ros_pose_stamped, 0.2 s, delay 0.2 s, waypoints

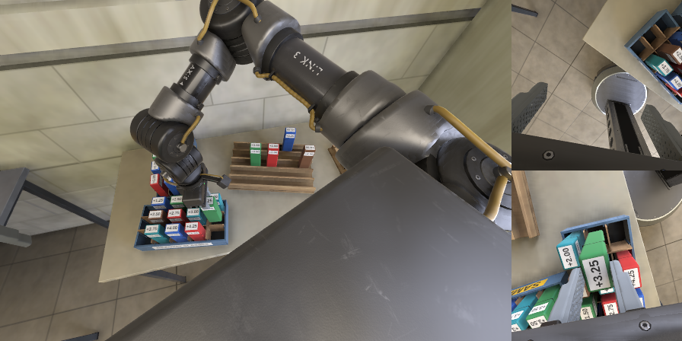R 396 -56 1070, -3 -5 -100, -86 51 0, 31. L 431 331 1237, 0 0 -100, 0 -100 0, 110. Base. Head -35 57. Camera 108 -38 1620, 44 -31 -84, -57 -82 0
right_pose: {position: {x: 0.3961, y: -0.0557, z: 1.0703}, orientation: {x: 0.497, y: -0.867, z: 0.017, w: 0.024}}
right_gripper: {position: 0.0313}
left_pose: {position: {x: 0.4307, y: 0.3308, z: 1.2369}, orientation: {x: 1.000, y: 0.000, z: 0.000, w: 0.000}}
left_gripper: {position: 0.1100}
base: {forward: 0.0000, left: 0.0000, turn_left: 0.000}
head: {pan: -0.605, tilt: 1.001}

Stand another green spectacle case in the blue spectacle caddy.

right_pose: {position: {x: 0.3949, y: -0.0574, z: 0.9903}, orientation: {x: 0.497, y: -0.868, z: 0.016, w: 0.022}}
right_gripper: {position: 0.0247}
left_pose: {position: {x: 0.4304, y: 0.3291, z: 1.2371}, orientation: {x: 1.000, y: 0.000, z: 0.000, w: 0.000}}
